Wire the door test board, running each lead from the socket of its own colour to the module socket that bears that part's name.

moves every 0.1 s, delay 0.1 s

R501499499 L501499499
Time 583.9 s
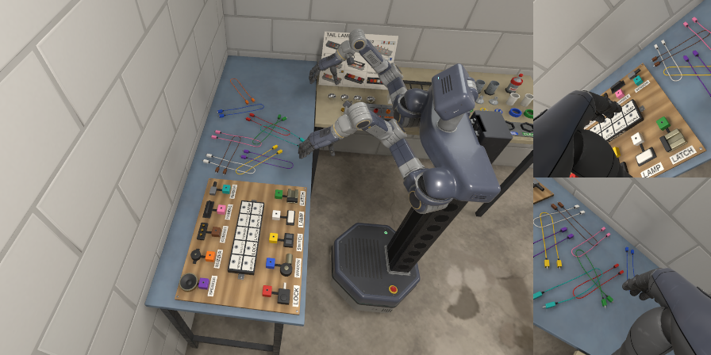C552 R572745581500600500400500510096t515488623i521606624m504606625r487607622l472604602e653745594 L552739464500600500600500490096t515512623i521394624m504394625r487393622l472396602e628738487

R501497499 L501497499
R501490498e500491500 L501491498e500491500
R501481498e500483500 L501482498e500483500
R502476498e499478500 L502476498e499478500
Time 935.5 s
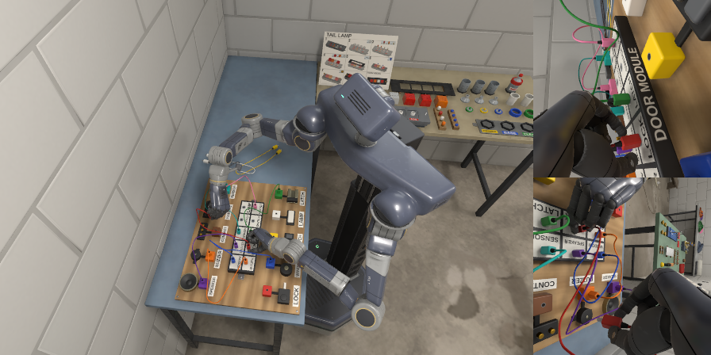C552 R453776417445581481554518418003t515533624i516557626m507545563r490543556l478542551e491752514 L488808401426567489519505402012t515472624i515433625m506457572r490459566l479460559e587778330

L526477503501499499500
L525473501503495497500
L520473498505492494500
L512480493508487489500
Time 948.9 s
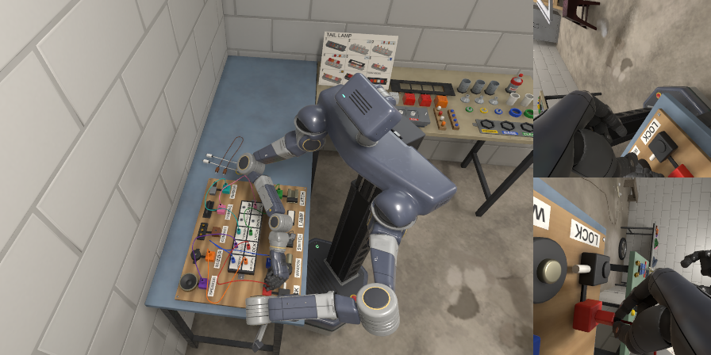C552 R506806360441566454558496419000t513541623i516556625m506544564r490541557l478541552e488771475 L520782335488584553404476517012t515472624i515433625m506457574r490459566l479461560e571706310

hold
R498508501t504512495i503486494m500500501
R499504501t503502499i501495498m500499505r500500503l501499503
R500500501t502491501i499506500m500497506r500499508l501497505
R501498500t502487502i499510501m500499505l500498504
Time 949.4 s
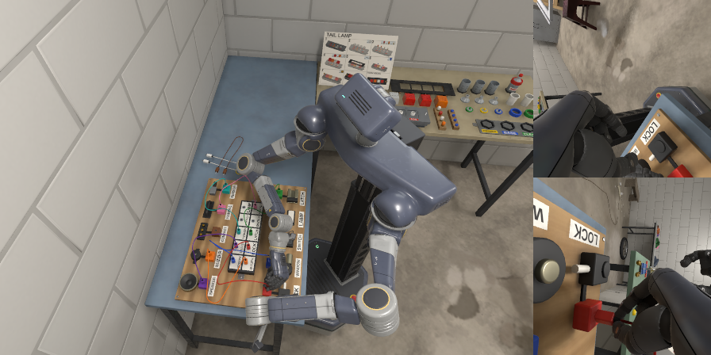C552 R506806360441567455558497419000t513540623i516557625m507544566r490541558l478541553e488771474 L520782335489584553404476517012t515472624i515433625m506457574r490459566l479461560e571706310

R501497501t502486502i499511501m500500503
Rt500492501m500500502r500500502l500500502
Rt500497500i499502500m500500502r500500502
Ri500499500m500500502
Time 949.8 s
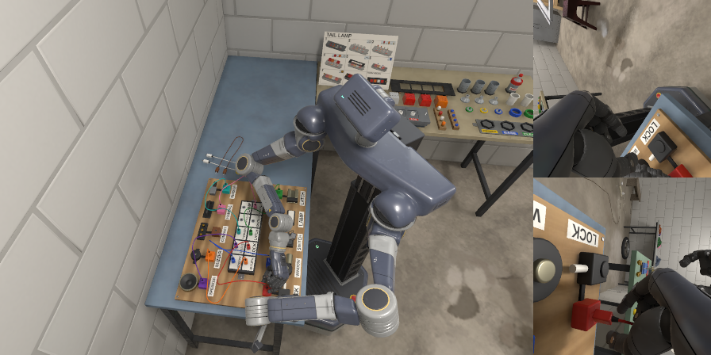C552 R506805360441568456558497418013t515527625i515568626m507543570r490541565l478539557e487770473 L519782335489584553404476517012t515472624i515433625m506457574r490459566l479461560e571706310

Rm500500502l501500502
Rm500500502
R501500501m500500502 L500499502500501501500
R505498504l500500501 L499498503501504502500
R510494508 L497496505502509504500
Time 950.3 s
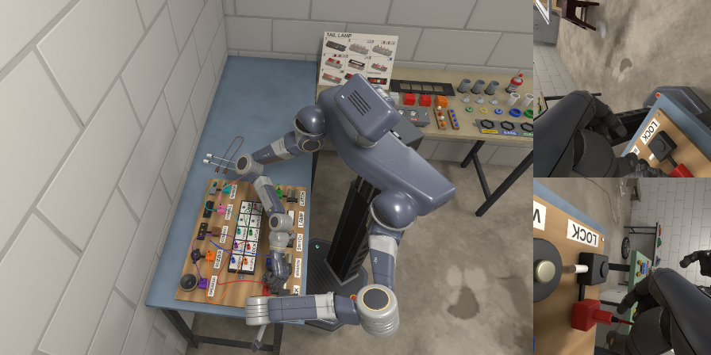C552 R506805360441568456558498418013t515527624i515567626m507543573r490541566l479539559e487770473 L519782335488584553405475519012t515472624i515433625m506457574r490459566l479461560e571706310

R516485513 L494494509504515506500
R520477517499501499500 L491492513506521509500
R516473521498503496500e501500509 L488491515507525510500e491499504
R507472524497507493500e502501515 L488490515507527511500e490498505
